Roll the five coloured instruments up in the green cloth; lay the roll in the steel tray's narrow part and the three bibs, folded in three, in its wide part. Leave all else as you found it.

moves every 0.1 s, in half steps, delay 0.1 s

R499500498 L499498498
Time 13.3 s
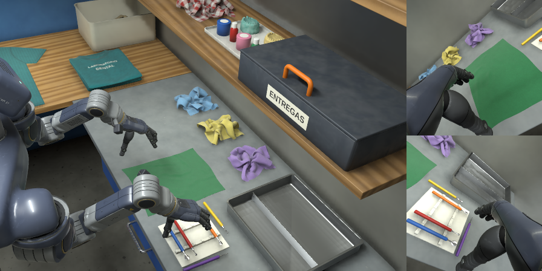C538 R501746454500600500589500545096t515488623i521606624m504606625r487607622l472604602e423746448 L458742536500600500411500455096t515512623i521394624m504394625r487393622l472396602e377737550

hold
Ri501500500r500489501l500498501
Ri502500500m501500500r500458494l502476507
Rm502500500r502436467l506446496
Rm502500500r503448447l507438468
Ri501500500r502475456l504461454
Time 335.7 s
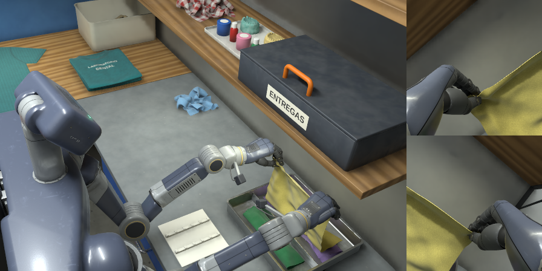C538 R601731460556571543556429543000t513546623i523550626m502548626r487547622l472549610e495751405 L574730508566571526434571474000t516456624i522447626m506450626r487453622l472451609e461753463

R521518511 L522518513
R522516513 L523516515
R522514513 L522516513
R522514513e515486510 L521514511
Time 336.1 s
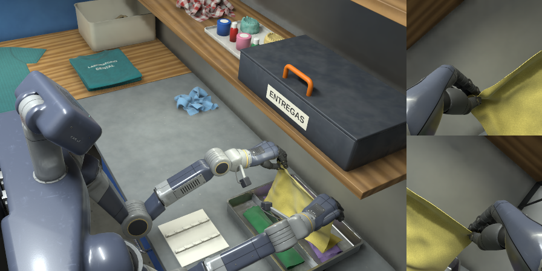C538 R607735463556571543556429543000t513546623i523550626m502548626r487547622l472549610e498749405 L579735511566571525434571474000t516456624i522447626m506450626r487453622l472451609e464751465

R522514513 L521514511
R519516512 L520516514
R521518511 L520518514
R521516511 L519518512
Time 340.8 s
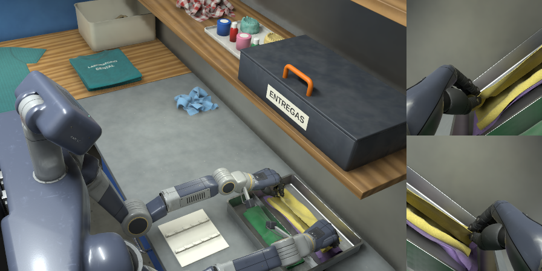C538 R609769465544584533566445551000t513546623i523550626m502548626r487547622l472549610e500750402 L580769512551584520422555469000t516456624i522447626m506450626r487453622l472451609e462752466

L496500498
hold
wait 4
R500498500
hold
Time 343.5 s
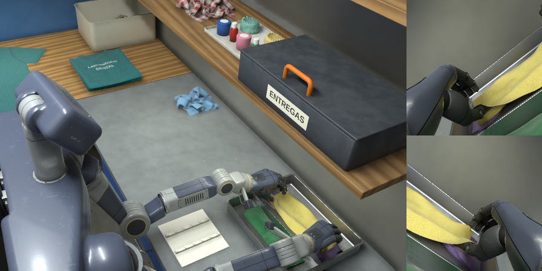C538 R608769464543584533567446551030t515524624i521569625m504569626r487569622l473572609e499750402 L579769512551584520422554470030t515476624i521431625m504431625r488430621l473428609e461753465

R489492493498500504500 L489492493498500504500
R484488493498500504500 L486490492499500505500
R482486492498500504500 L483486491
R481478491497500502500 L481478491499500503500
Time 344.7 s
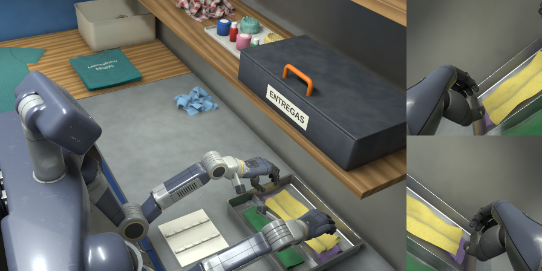C538 R598751458537589528571454554030t515524624i521569625m504569626r487569622l473572609e496751404 L568751505543589517417546468030t515476624i521431625m504431625r488430621l473428609e461753462

hold
hold
R499498498
L497498499
B500502500
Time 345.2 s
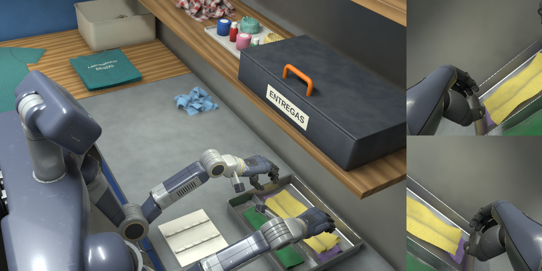C538 R597750458537589528571454554030t515524624i521569625m504569626r487569622l473572609e496751404 L568750505543589517417546468030t515476624i521431625m504431625r488430621l473428609e461753462

B500506500
B499512500
B499519500
B498526500
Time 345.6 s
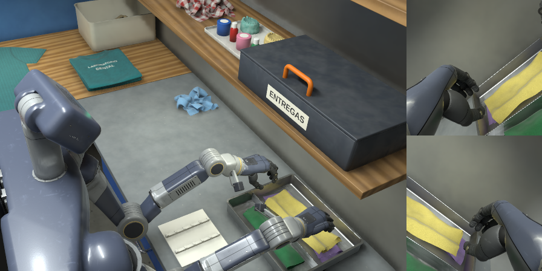C538 R595750460536589528571454554030t515524624i521569625m504569626r487569622l473572609e493751408 L566750508542589517417546468030t515476624i521431625m504431625r488430621l473428609e458753466

B498532500
B498537500
B498542500
B497547500
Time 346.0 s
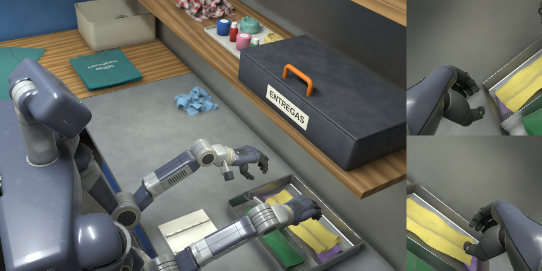C538 R587749474537589528571454554030t515524624i521569625m504569626r487569622l473572609e485751422 L558750521543589517417546468030t515476624i521431625m504431625r488430621l473428609e450753480

B497552500
B496556500
B496560500
B496563500
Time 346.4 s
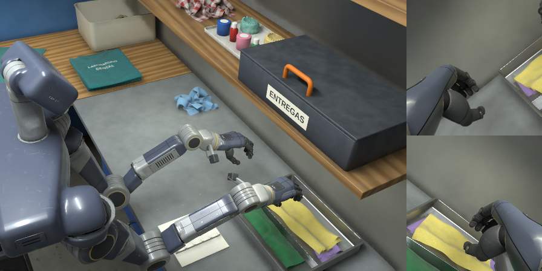C538 R577750491537589528571454554030t515524624i521569625m504569626r487569622l473572609e476751438 L548750539543589517417546468030t515476624i521431625m504431625r488430621l473428609e441753496

B496566500
B496568500
B496569500
B496570500
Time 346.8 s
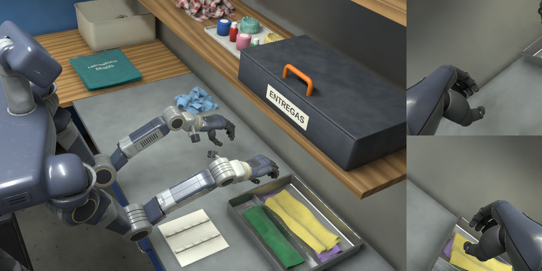C538 R560750520537589528571454554030t515524624i521569625m504569626r487569622l473572609e457751470 L531750568543589517417546468030t515476624i521431625m504431625r488430621l473428609e422753528

B496571500
B496570500
B495569500
B495568500
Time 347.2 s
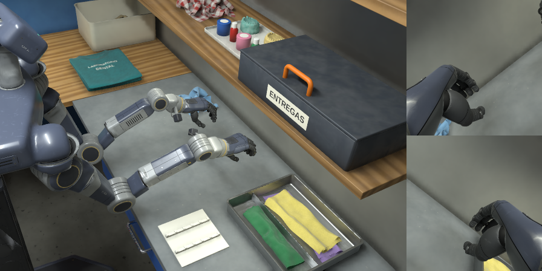C538 R546749544537589528571454554030t515524624i521569625m504569626r487569622l473572609e445751491 L517750592543589517417546468030t515476624i521431625m504431625r488430621l473428609e410753548

B496566500
B497563500
B497560500
B497557500
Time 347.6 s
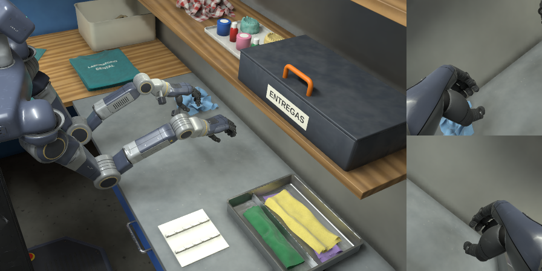C538 R531749570537589528571454554030t515524624i521569625m504569626r487569622l473572609e430751516 L501750617543589517417546468030t515476624i521431625m504431625r488430621l473428609e395753574

B497553500
B497548500
B497543500
R500500496 B497537500
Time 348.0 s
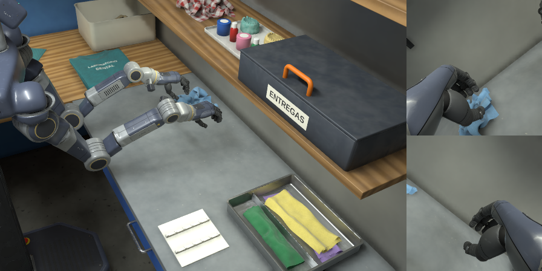C538 R519749591537589527571454554030t515524624i521569625m504569626r487569622l473572609e418751537 L489750638543589517417546468030t515476624i521431625m504431625r488430621l473428609e383753595

B498531500
B498526500
B499520500
B499513500
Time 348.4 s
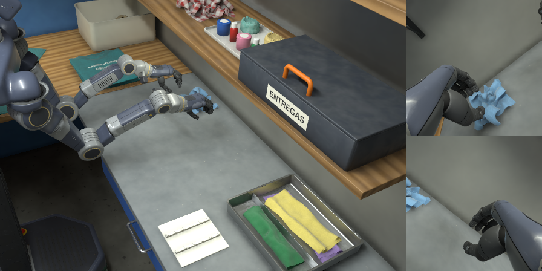C538 R511750603537589527571454554030t515524624i521569625m504569626r487569622l473572609e410751550 L482750651543589517417546468030t515476624i521431625m504431625r488430621l473428609e375753607

B500507500
hold
hold
hold
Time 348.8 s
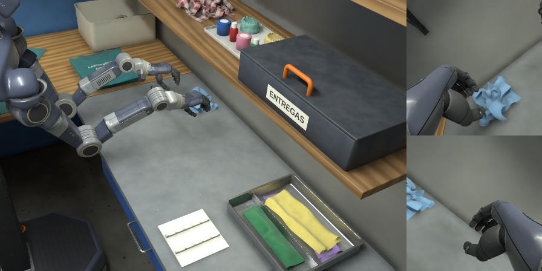C538 R509750607537589528571454554030t515524624i521569625m504569626r487569622l473572609e408751553 L480750654543589517417546468030t515476624i521431625m504431625r488430621l473428609e373753611

hold
hold
R491500508502500499500 L491498508496496498500
R486504515502500496500 L487498517491492493500
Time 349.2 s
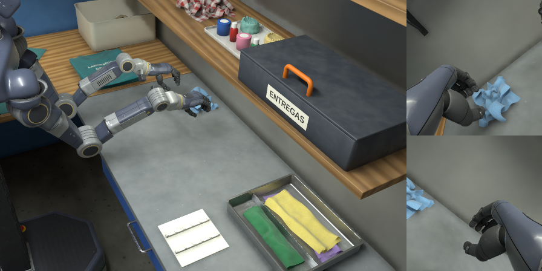C538 R509750607537589528571454554030t515524624i521569625m504569626r487569622l473572609e408751553 L480750654543589517417546467030t515476624i521431625m504431625r488430621l473428609e373753611

R480508521503502494500 L482500525488486491500
R474510527503502494500 L478500529484484489500
R473510530506502494500 L475500529482482490500
R476512530506502494500 L475500529482482490500
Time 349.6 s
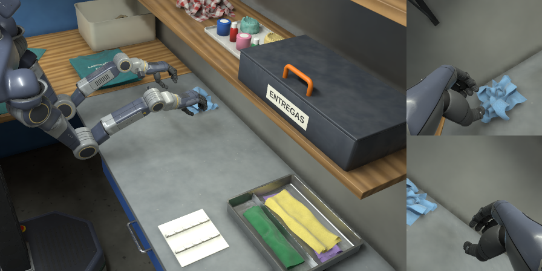C538 R506751611540587529569450552030t515524624i521569625m504569626r487569622l473572609e404753552 L477750659547587513424547456030t515476624i521431625m504431625r488430621l473428609e371754611

R478512529504502495500 L477502528484482489500
R477514528504502495500 L479502527484482489500
R477514528505502492500 L478502525482482490500
R479514527505502492500 L477502523482482490500
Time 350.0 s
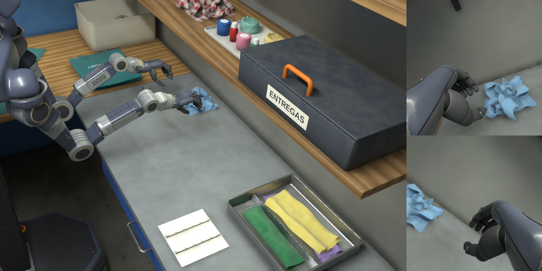C538 R500755619545584532568445549030t515524624i521569625m504569626r487569622l473572609e398755552 L472750666553584507437546438030t515476624i521431625m504431625r488430621l473428609e368756609

R480512526504500495500 L478502522484484489500
R480512526504500495500 L480502521484484489500
R482516525503502494500 L481502518482482490500
R484516524503502494500 L481502516482482490500
